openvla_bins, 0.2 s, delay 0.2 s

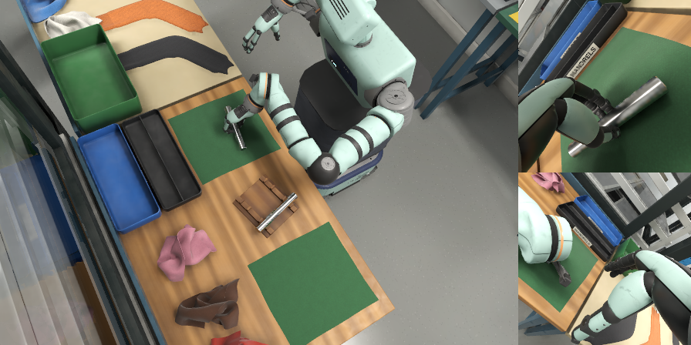R 11 -374 1148, -8 40 91, -87 42 -26, 81, tips 13 -10 103, 18 89 104, 3 90 105. L -79 -148 1288, -8 41 91, 87 -42 26, 16, tips 11 -25 104, 20 -51 106, 5 -54 104. Base. Camera 1938, 8 -40 -91

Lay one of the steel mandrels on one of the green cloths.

128 128 128 128 128 128 255 128 128 128 128 128 128 128 128 128 128 129 131 128 128 128 2 128 128 128 128 128 128 128 128 128 128 128 128
